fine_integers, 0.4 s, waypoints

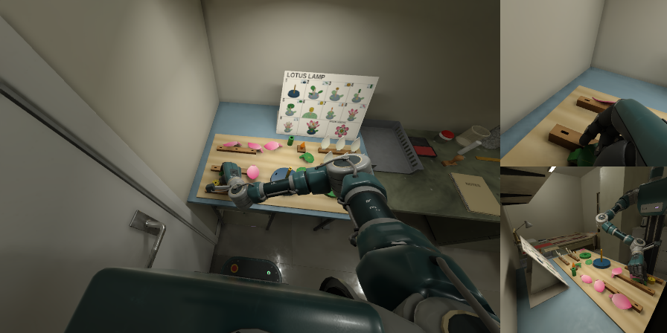R 472 176 36, 23 50 -84, 95 6 30, 18, tips 15 24 124, 15 71 126, 6 43 74, -10 40 66, -21 39 60. Base. Head 7 58. Camera 122 6 685, 53 6 -85, 11 -99 0
47220,17587,3587,-18779,-21666,-8255,1808,1488,2412,12411,1473,7105,12583,622,4333,7398,-967,4012,6575,-2092,3944,5973,0,0,0,1142,10079

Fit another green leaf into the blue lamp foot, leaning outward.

47332,17655,3487,-18776,-21666,-8276,1716,1484,2423,12411,1461,6952,12580,615,4338,7413,-971,4012,6570,-2154,3921,5893,-14,-45,-1,1142,10079
